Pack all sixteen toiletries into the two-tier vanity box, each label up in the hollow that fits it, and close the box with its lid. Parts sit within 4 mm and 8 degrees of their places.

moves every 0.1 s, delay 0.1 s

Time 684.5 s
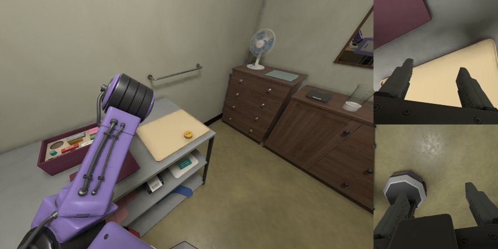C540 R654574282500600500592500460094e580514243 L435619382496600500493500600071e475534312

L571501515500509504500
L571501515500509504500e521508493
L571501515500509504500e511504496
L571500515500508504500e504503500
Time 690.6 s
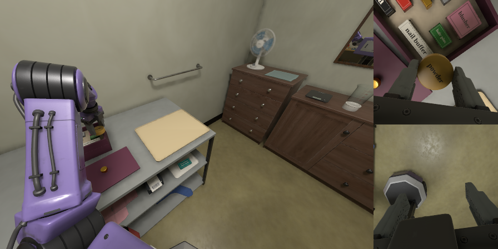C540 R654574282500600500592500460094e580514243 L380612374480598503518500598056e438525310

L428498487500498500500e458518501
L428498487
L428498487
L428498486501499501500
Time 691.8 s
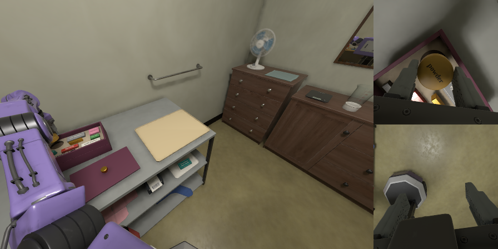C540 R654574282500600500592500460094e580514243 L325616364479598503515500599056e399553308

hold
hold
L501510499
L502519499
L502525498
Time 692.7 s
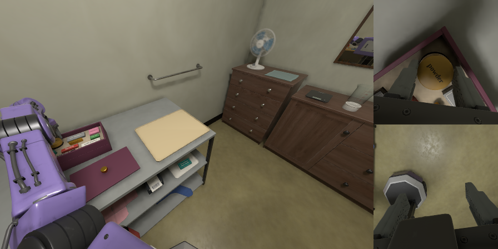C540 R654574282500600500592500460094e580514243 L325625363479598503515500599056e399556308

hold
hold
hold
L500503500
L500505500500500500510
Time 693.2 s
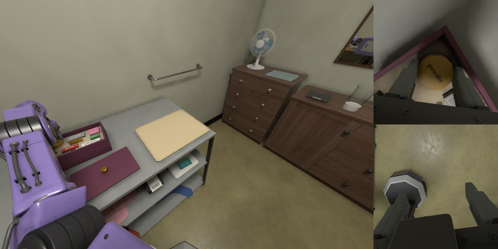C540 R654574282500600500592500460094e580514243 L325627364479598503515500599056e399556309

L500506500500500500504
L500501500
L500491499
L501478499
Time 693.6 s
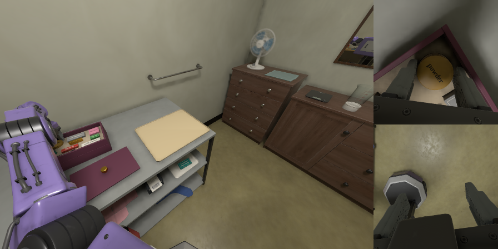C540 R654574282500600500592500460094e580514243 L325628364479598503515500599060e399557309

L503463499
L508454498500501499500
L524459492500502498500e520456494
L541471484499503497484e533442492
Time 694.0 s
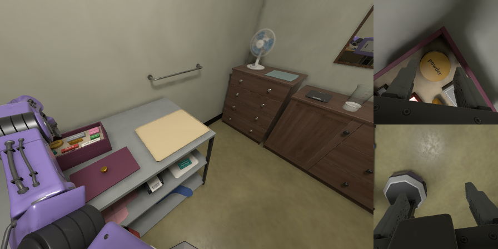C540 R654574282500600500592500460094e580514243 L326619363479598503515500599060e400552307

L556486477499503496500e542436489
L563496472499503496500
L566503471499503495500
L567507471498504495500
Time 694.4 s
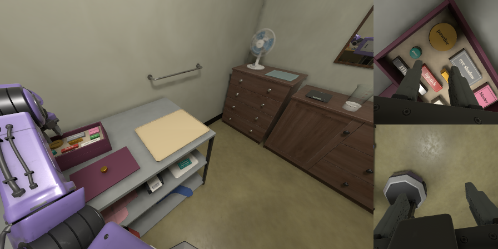C540 R654574282500600500592500460094e580514243 L340612358483598504519500598044e411533304

L567509472498504495500
L567509473498504495500e540470485
L567509473498504495500e544475489
L568509473498504495500e543478488
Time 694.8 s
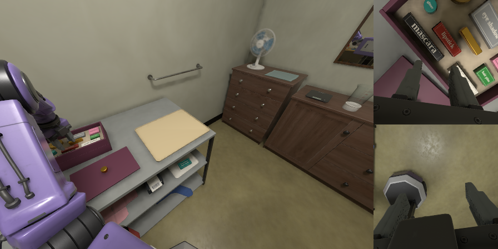C540 R654574282500600500592500460094e580514243 L365614348488599503523500597044e428517297

L568510473498504495500e539480484
L567512474498504495500e534482481
L565517474498504495500e529486482
L562523475498504495500e522490486
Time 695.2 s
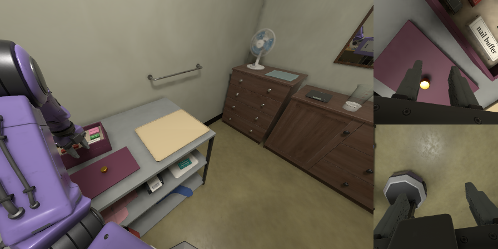C540 R654574282500600500592500460094e580514243 L383617340493600502527500596044e437512293

L547533481498504495500e508498498
L530541488498504495500e492506510
L514541494e484511517
L505535498e483511516
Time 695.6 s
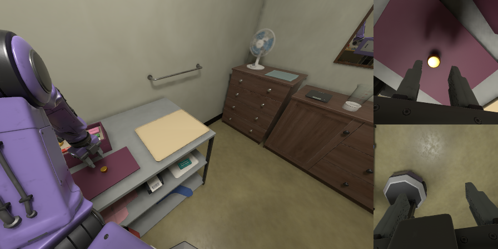C540 R654574282500600500592500460094e580514243 L400626334497600501531500595044e441511291

L502522499500501499500e488508511
Le494504505
hold
hold
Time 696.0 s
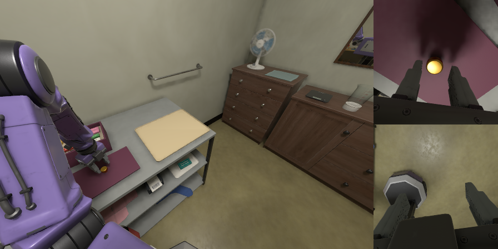C540 R654574282500600500592500460094e580514243 L401635333500600500532500595044e437514295

hold
hold
hold
L499506499
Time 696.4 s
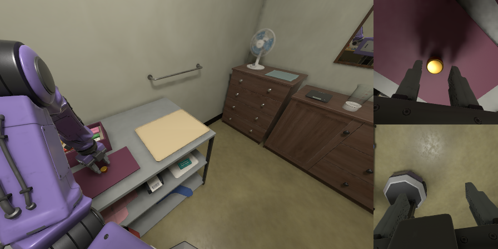C540 R654574282500600500592500460094e580514243 L402635333500600500533500595044e437514295

L499511498500500499500
L499516498
L499516499
L500513500
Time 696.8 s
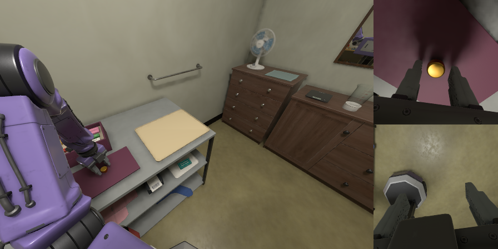C540 R654574282500600500592500460094e580514243 L401639333500600500533500595044e435515297

L500508500
hold
hold
hold
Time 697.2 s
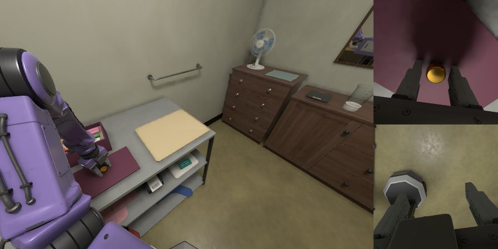C540 R654574282500600500592500460094e580514243 L401641333500600500533500595044e433517299

L500500500500500500477
hold
hold
hold
L500498500
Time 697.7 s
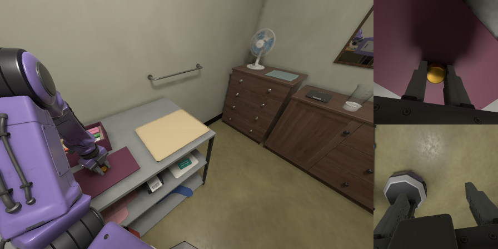C540 R654574282500600500592500460094e580514243 L401641333500600500533500595029e433517299

L500490500
L500479500
L500464500
L501451499e525481475
L500441499e531480471
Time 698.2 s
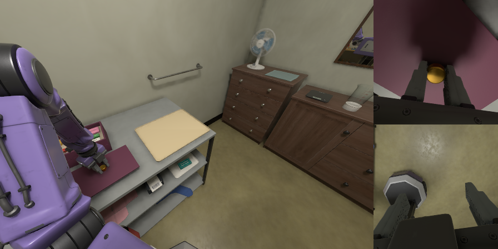C540 R654574282500600500592500460094e580514243 L401636332500600500532500595029e436514295

L498437501e536484475
L486443510e528493490
L473453519500502500500e513502506
L459468529e491510519
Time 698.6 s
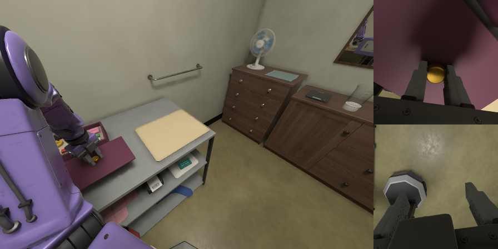C540 R654574282500600500592500460094e580514243 L400618333500600500532500595029e445509288

L450480535500503500500e474515524
L446489537500503501500
L444493537500503501500
L444495537
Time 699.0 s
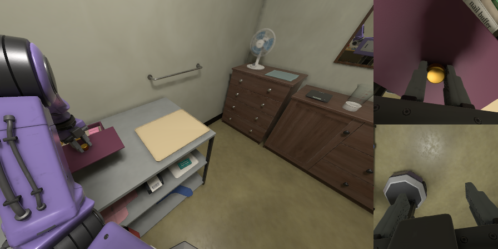C540 R654574282500600500592500460094e580514243 L384609345501600499536500593029e437515296

L444496537501502501500
L444498538501502501500e455537524
L445501537501503501500e455543524
L449505535e457547522
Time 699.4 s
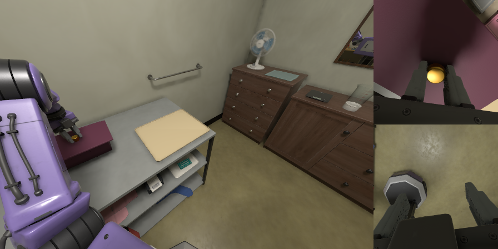C540 R654574282500600500592500460094e580514243 L368608355501600499538501593029e425522302

L456509530501502501500e459547516
L468512521
L480514513501501500500
L490510506
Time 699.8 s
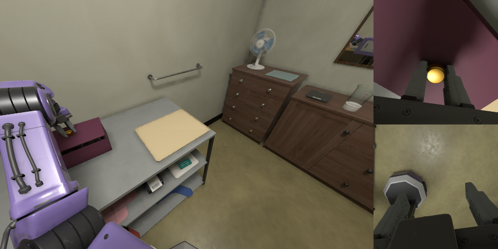C540 R654574282500600500592500460094e581514243 L353610365500600499540501592029e412537308

hold
hold
hold
hold
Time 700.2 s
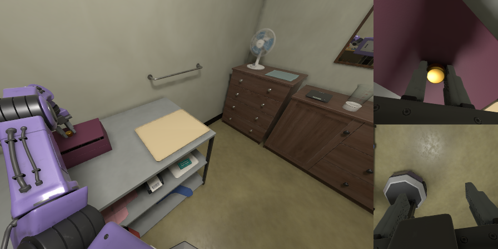C540 R654574282500600500592500460094e580514243 L350613367500600500541500591029e409542309

hold
L501504500
L501509500
L501512500500501500500
L501512500
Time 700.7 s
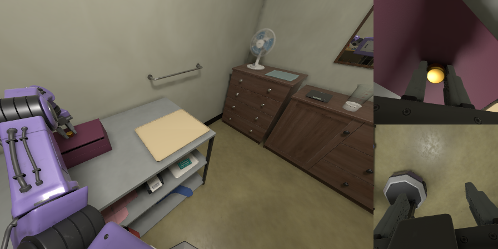C540 R654574282500600500592500460094e580514243 L350615367500600500541500591029e409542310

L500508500
hold
hold
hold
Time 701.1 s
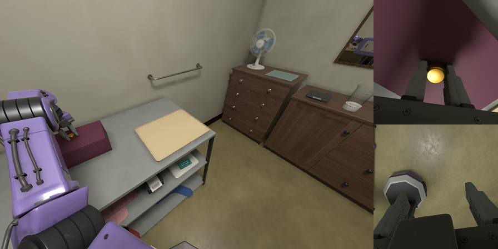C540 R654574282500600500592500460094e580514243 L350618367500600500541500591029e408543310

L501499499
L501501500500500500511
hold
L501501500
hold
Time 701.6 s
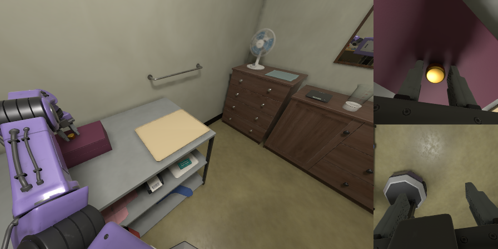C540 R654574282500600500592500460094e580514243 L350618367500600500541500591040e408543310

L500500499
L499492500
L500483499
L504471496
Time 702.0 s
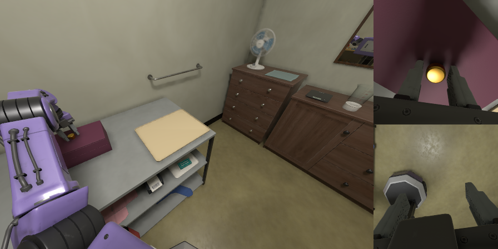C540 R654574282500600500592500460094e580514243 L350617367500600500541500591040e408543310

L509464490500500500540
L516460482500500500540
L523460475500500500540
L525466472500500500525
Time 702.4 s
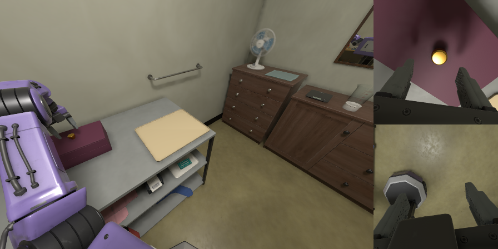C540 R654574282500600500592500460094e580514243 L354606364500600500541500591080e411536307

L524473472e528463480
L519487477
L513498484
L508504491
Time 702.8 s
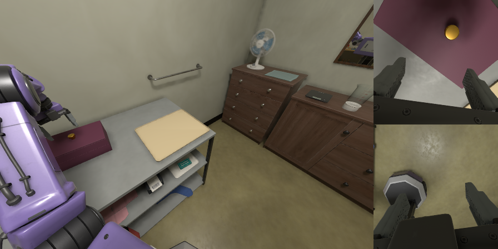C540 R654574282500600500592500460094e580514243 L361598356500600501541499591094e419523301

hold
hold
hold
hold
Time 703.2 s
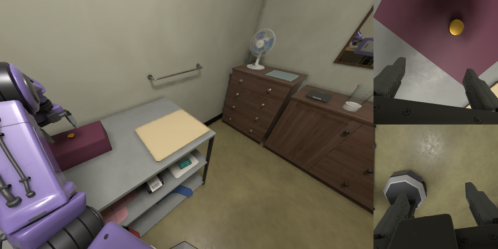C540 R654574282500600500592500460094e580514243 L362600354500600500541500591094e421521299

hold
hold
hold
hold
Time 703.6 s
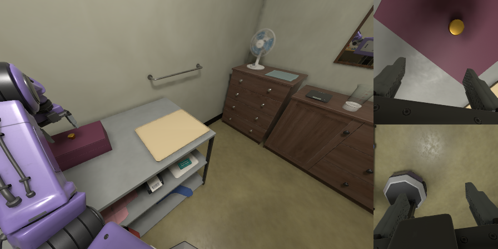C540 R654574282500600500592500460094e580514243 L362600354500600500541500591094e421522299

hold
hold
hold
hold
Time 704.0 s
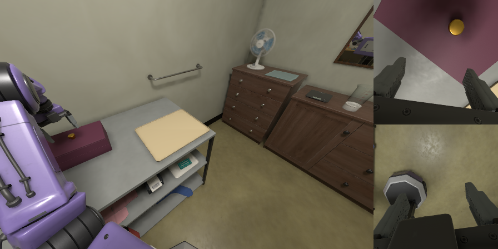C540 R654574282500600500592500460094e580514243 L362600354500600500541500591094e421522299

done
